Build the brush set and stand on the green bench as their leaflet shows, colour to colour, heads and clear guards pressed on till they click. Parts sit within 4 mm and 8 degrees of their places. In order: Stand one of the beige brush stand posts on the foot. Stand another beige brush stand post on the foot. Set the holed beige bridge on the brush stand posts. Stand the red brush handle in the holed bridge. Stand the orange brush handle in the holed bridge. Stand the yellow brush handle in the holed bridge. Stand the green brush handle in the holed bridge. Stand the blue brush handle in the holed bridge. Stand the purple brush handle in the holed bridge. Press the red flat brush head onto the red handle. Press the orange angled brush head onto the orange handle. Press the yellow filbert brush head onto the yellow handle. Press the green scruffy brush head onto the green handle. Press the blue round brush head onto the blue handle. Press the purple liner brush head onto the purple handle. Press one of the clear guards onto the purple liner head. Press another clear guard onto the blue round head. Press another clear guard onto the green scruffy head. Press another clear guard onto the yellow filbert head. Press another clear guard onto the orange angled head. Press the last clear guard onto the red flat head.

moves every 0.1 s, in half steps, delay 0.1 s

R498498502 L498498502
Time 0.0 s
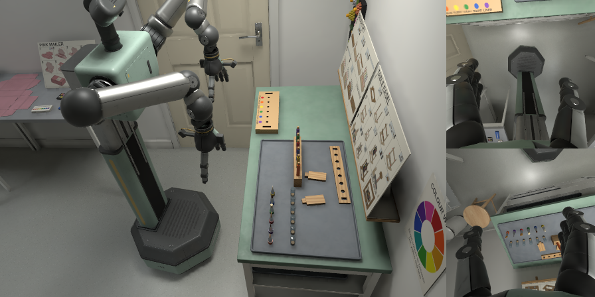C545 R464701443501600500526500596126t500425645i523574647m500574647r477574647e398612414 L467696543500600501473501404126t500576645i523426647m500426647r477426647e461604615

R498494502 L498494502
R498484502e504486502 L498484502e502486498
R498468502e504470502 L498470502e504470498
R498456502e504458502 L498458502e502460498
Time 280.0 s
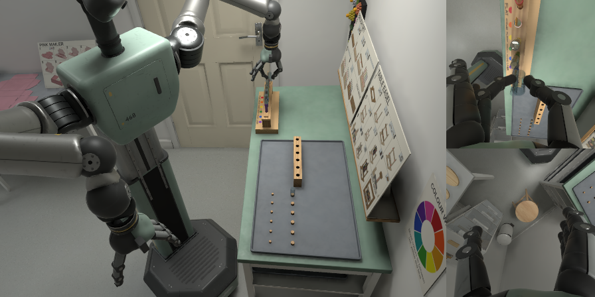C545 R434670344501600500571500570126t500425645i523574647m500574647r477574647e362581352 L525714590494600500599506486011t500514644i523411640m500486646r477421645e464607591

L489508597e502502500
L492518570
L495522538
L497514516
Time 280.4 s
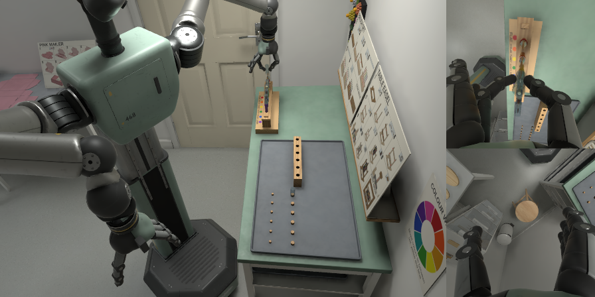C545 R434670344501600500571500570126t500425645i523574647m500574647r477574647e362581351 L524718606494600500599506486011t500514644i523411640m500486646r477421645e465608591

hold
hold
L496498500
hold
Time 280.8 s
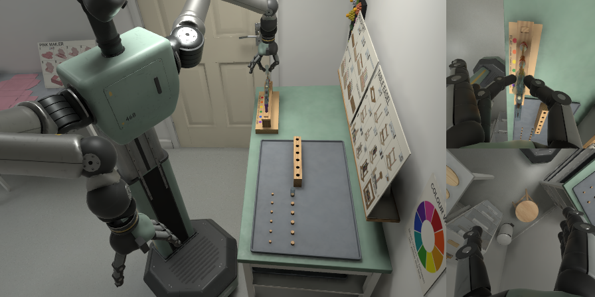C545 R434670344501600500571500570126t500425645i523574647m500574647r477574647e362581351 L524718606494600501599506486011t500514644i523411640m500486646r477421645e465608591

hold
L496502496514498497500
L495502490526498496500
L493502485533500495500
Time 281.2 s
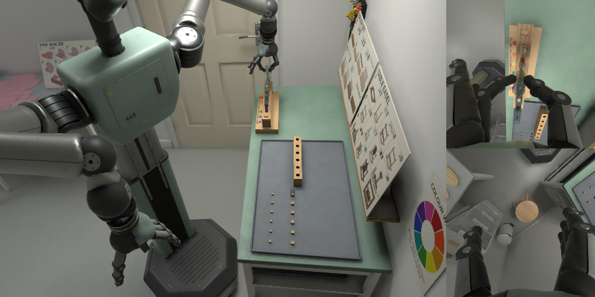C545 R434670344500600499571500570126t500425645i523574647m500574647r477574647e362581352 L524719606496599510599506487011t500514644i523411640m500486646r477421645e464607591

L495504484535500495500
L497506486533500495500
L497508488530500497500
L497508494518500498500
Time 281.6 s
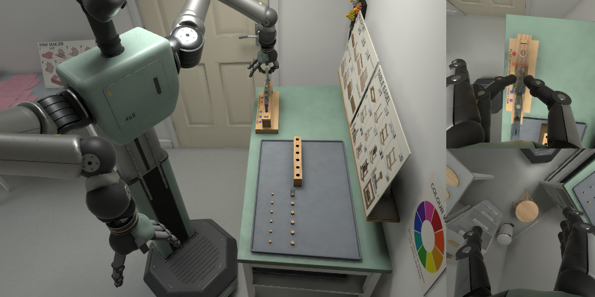C545 R434670343500600500571500570126t500425645i523574647m500574647r477574647e362581351 L523720603499594535599505488011t500514644i523411640m500486646r477421645e468606590

L498506500506500499500
L495502506
L495498508
L497498508
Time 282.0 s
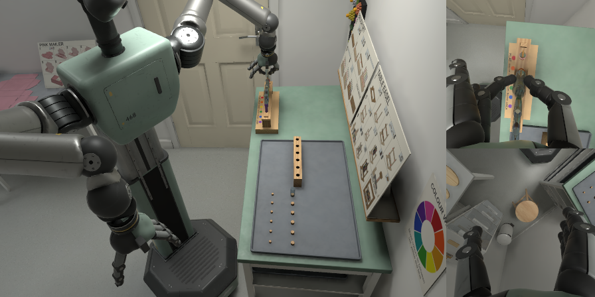C545 R434670344501600499571500570126t500425645i523574647m500574647r477574647e362581351 L523722604500593537599505489011t500514644i523411640m500486646r477421645e469606590

L499498506498500500500
L499500508486500503500e486508505
L499500512472500504500
L497502514466500503500
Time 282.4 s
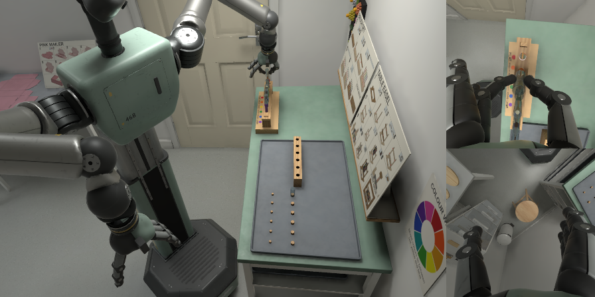C545 R434671343500600500571500570126t500425645i523574647m500574647r477574647e362581352 L524722605498596527599505488011t500514644i523411640m500486646r477421645e467607591

L497506512466502503500
L497512508468502503500
L498516504472500504500
L500520498484500503500
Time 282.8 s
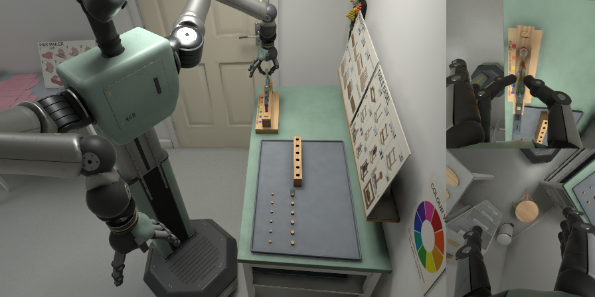C545 R434670344501600500571500570126t500425645i523574647m500574647r477574647e362581352 L524725607495600503599505486011t500514644i523411640m500486646r477421645e467610592

L498524498494500501500
L496522498
L494520499
L494516501500500498500
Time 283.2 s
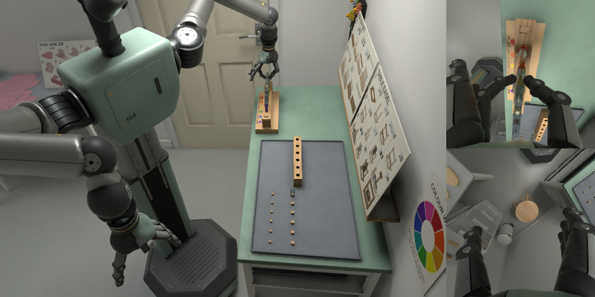C545 R434670344500600500571500570126t500425645i523574647m500574647r477574647e362581352 L524730606494600500599506486011t500514644i523411640m500486646r477421645e469613592

L498514502
L498512500
L498512498e502514502
L498512498
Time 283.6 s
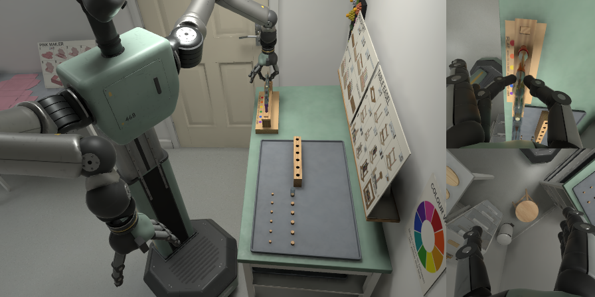C545 R434670343501600500571500570126t500425645i523574647m500574647r477574647e362581351 L524732606495600500599505486011t500514644i523411640m500485646r477421645e470615592

L498514500
hold
hold
L498508502t500483492m500527486
L498504502t500494498m500510497
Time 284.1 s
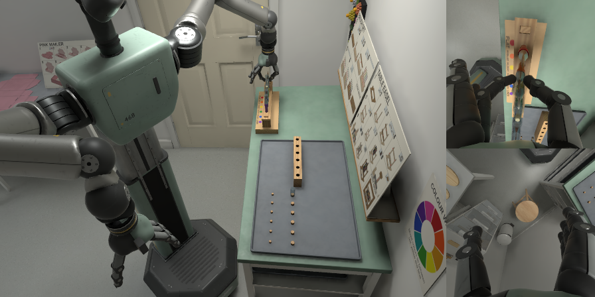C545 R433671343501600500571500570126t500425645i523574647m500574647r477574647e362581351 L524733606495600500599505486011t500514644i523411640m500485646r477421645e470615592

L498502500t500501500m500501500
L498500500m500501500
Lt500501500m500501500
L498496500t500501500m500500499
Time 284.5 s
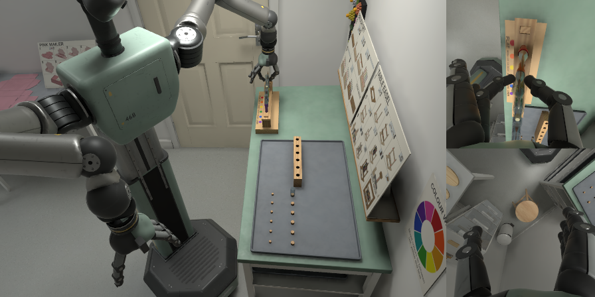C545 R434670344501600500571500570126t500425645i523574647m500574647r477574647e362581351 L524733606495600500599505486015t500515644i523411640m500483646r477421645e469615592

L498482500t500503500m500498500
L496464498t500508500i500495497m500493500r500492496
L497444490t500513500i500493495m500489500r500485491
L498432478t500514500i500491493m500488500r500484490
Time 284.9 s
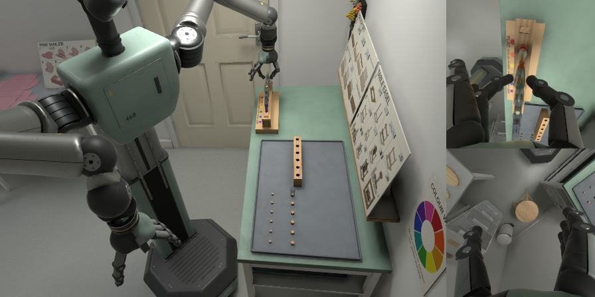C545 R434670344500600499571500570126t500425645i523574647m500574647r477574647e362581351 L524725605495600500599505486027t500522644i523408638m500477646r477415641e467611592

L501448448t500511501m500491501r500485490e482480498
L503472418i500493494r500490492e494496499
L507490402i500493494m500498500r500494495e508504499
L509498398t500502500r500498498e514508499
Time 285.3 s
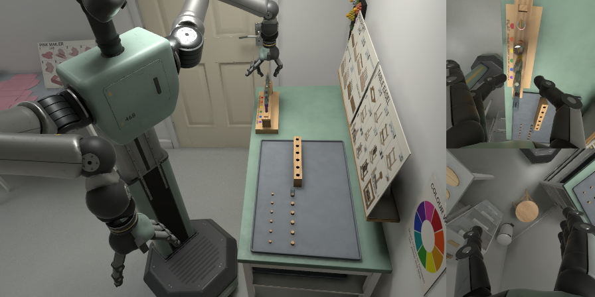C545 R434670344501600500571500570126t500425645i523574647m500574647r477574647e362581352 L525718590495600501599505486046t500532645i523402633m500469647r477401632e465608591

L507500396e522512498
L505500394r500497498e530514497
L505504396498500502500r500496496e543518494
L505512396r500497497e549520492
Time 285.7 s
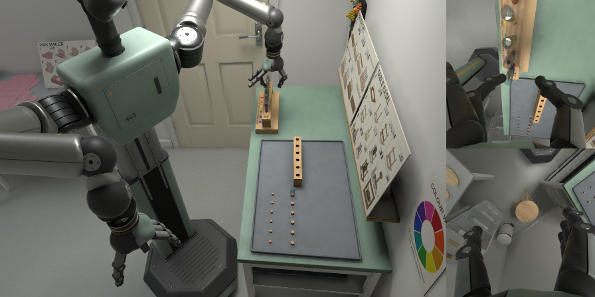C545 R434670344501600499571500570126t500425645i523574647m500574647r477574647e362581352 L527719566494600500599506486047t500533645i523397629m500468646r477400631e471611591

L507522398e557526489
L507528400e566528484
L507532400e572530476
L505532400e577532469
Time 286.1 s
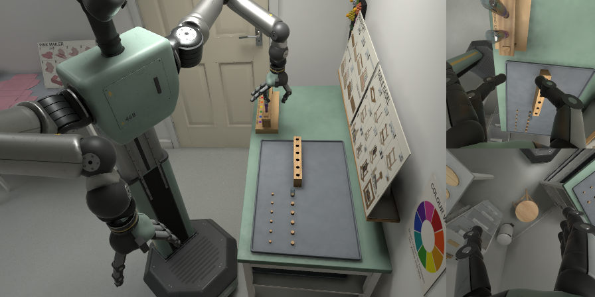C545 R434670344500600500571500570126t500425645i523574647m500574647r477574647e362581352 L529725544494600500599506486047t500534645i523397629m500468646r477398629e485617587

L505532402e577534465
L505532400e580534457
L505532398
L507532400
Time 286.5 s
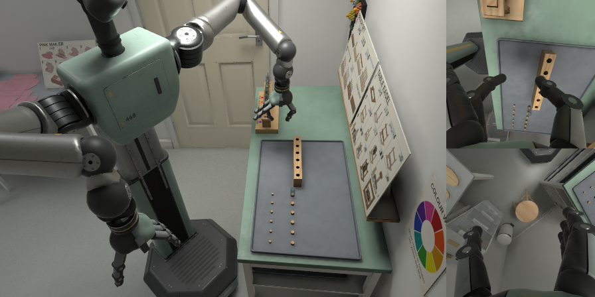C545 R434670344500600500571500570126t500425645i523574647m500574647r477574647e361581352 L530732522494600500599506486047t500534645i523397629m500468646r477398629e503624577

L507532400500500500500
L505532400
L507532402
L505532400
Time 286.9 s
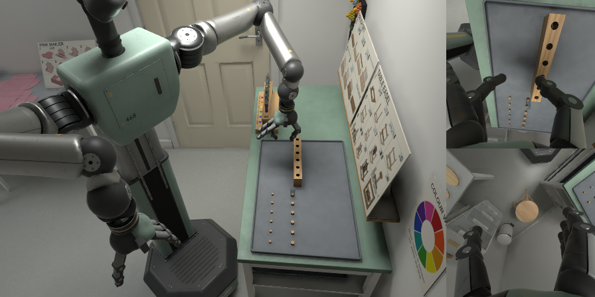C545 R434670344500600500571500570126t500425645i523574647m500574647r477574647e361581352 L532740500494600500599506486047t500534645i523397629m500468646r477398629e519633561

L505532402
L507532402e550534406
L507532400500502500500
L507530400
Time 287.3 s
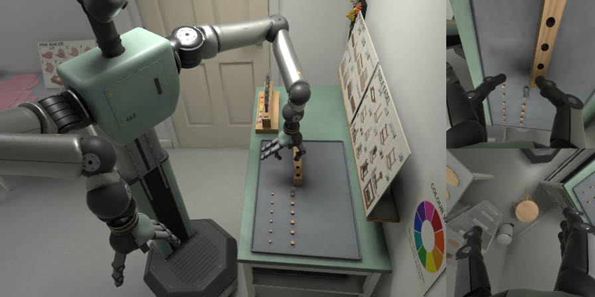C545 R434670344501600499571500570126t500425645i523574647m500574647r477574647e361581352 L534748477493600501599507486047t500534645i523397629m500468646r477398629e530641541

L504532408
L504534414
L501530438
L499522466
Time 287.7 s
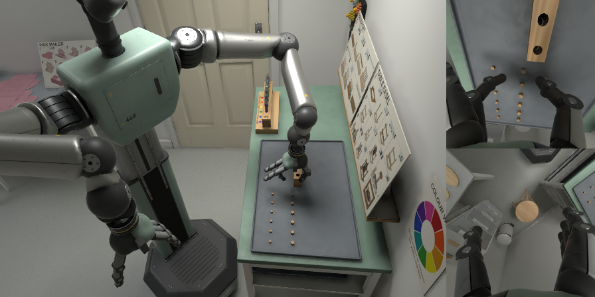C545 R434671343501600500571500570126t500425645i523574647m500574647r477574647e361581352 L535755459493600501599507485047t500534645i523397629m500468646r477398629e534648523

L499512488
hold
hold
hold
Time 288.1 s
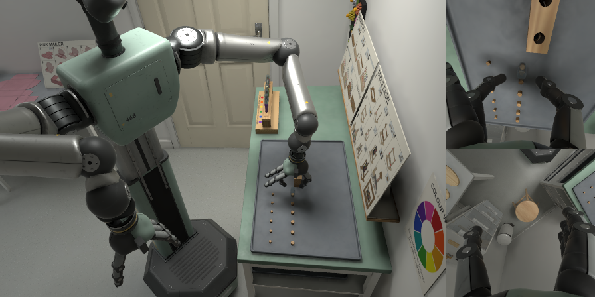C545 R434670344501600500571500570126t500425645i523574647m500574647r477574647e361581352 L535757458493600501599507485047t500534645i523397629m500468646r477398629e534649521

L498508500t500498500m500501500
L500518500t500495500m500505500
L500532502
L498542502t500495500m500505500
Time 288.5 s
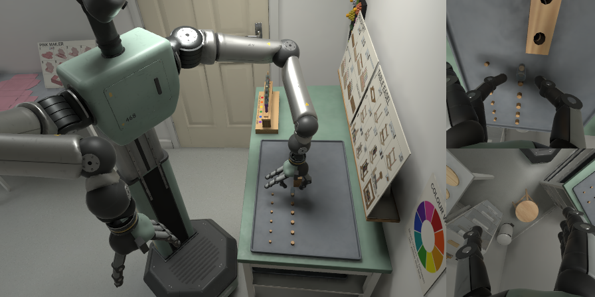C545 R434670343501600500571500570126t500425645i523574647m500574647r477574647e361581352 L535761457493600501599507486041t500530645i523397629m500472646r477398629e534651520

L498536502t500495500m500505500
L498524502t500495500m500504500
L498510502t500495500m500505500
Lt500495500m500504500
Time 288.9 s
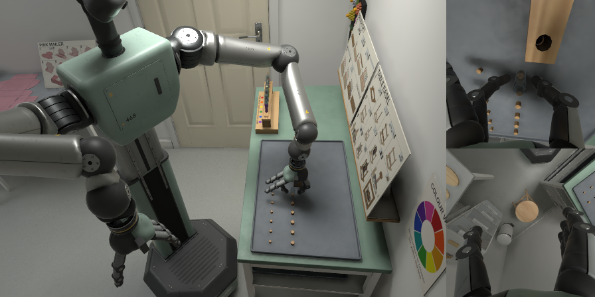C545 R434670343501600500571500570126t500425645i523574647m500574647r477574647e361581352 L535767458493600501599507485030t500525645i523397629m500477646r477398629e533654518

Lt500495500m500504500
Lt500495500m500504500
Lt500495500m500504500
Lt500495500m500504500
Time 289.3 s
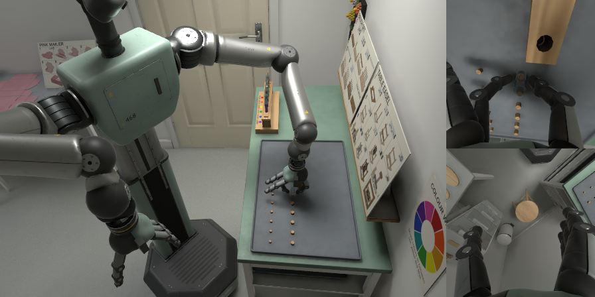C545 R434670343501600500571500570126t500425645i523574647m500574647r477574647e361581352 L535767458494600501599507485020t500520645i523397629m500482646r477398629e533654518

Lt500495500m500504500
Lt500495500m500504500
Lt500499500m500501500
Lt500491496i500502501m500515494r500503502
